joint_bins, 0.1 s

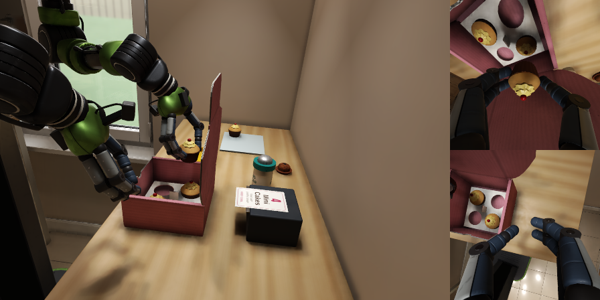R joints -1 -13 112 49 -91 62, 443 -100 163, 42 22 -88, 41 -91 -3, 20, tips 0 -19 145, 12 18 147, -12 18 147. L joints -26 -11 108 -42 -78 -77, 476 110 144, 39 -17 -91, 41 91 1, 44, tips 0 30 145, 12 -30 146, -12 -31 146. Torso joints 835. Base. Camera 672 -443 418, -17 89 -42, 97 22 8

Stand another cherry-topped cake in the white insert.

128 128 128 128 128 128 39 128 128 128 128 128 128 128 128 128 124 133 122 130 133 124 80 128 128 128 128 128 128 128 128 128 128 128 128 128
